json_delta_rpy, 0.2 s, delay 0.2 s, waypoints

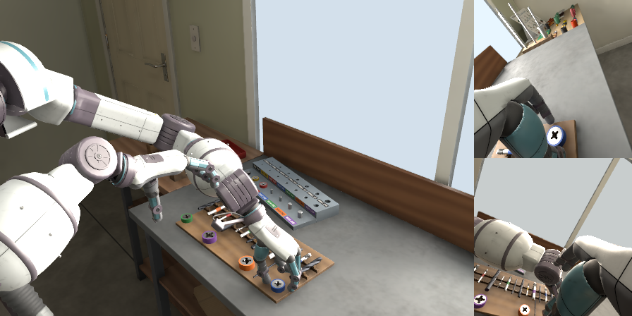R 577 162 282, 12 38 -92, 58 72 37, 119, tips 21 -14 152, 30 130 154, 6 130 154. L 770 247 30, 1 0 -100, -100 5 -1, 27, tips 21 -25 153, 22 -91 155, 9 -54 93. Base. Camera 1068 -556 790, -40 81 -44, 91 42 -5

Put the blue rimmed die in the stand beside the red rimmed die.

{"right": {"position": {"x": 0.6, "y": 0.1, "z": -0.1}, "rotation": {"roll": 0.0, "pitch": 0.0, "yaw": -0.5}, "thumb": {"thumb_x": -0.1, "thumb_y": 0.1, "thumb_z": 0.0}, "index": {"index_x": 0.0, "index_y": -0.1, "index_z": 0.0}, "middle": {"middle_x": 0.0, "middle_y": 0.2, "middle_z": 0.0}}, "left": {"position": {"x": 0.0, "y": 0.0, "z": -1.2}, "rotation": {"roll": 0.2, "pitch": -0.3, "yaw": -0.8}, "grip": 0.06, "thumb": {"thumb_x": 0.0, "thumb_y": -6.0, "thumb_z": 0.0}, "index": {"index_x": 0.1, "index_y": 7.3, "index_z": 0.0}, "middle": {"middle_x": 0.0, "middle_y": 0.0, "middle_z": 0.6}}, "base": {"forward": 0.6, "left": 0.3, "turn_left": 0.0}}
